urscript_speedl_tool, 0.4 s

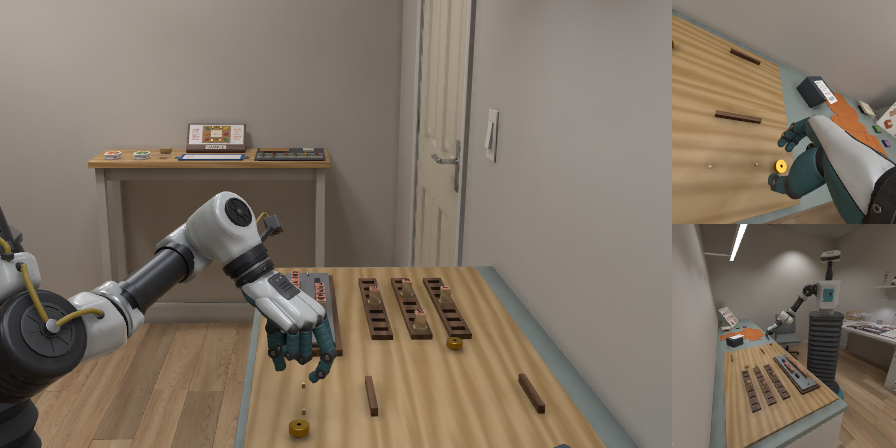R -46 452 929, 2 100 3, 90 0 -44, 42, tips 15 17 124, 23 74 126, 6 74 125, -10 41 66, -21 39 60. Base. Camera 546, 0 26 97, 100 -1 0

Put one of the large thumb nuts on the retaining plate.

speedl(in_tool([-0.068, 0.033, 0.080, -0.01, -0.05, 0.03]), a=5)
rq_move(147)
set_thumb([0.000, 0.000, 0.000])
set_index([0.000, 0.000, 0.000])
set_middle([0.000, 0.000, 0.000])
set_ring([0.000, 0.000, 0.000])
set_little([0.000, 0.000, 0.000])
set_base([0.000, 0.000, 0.000])
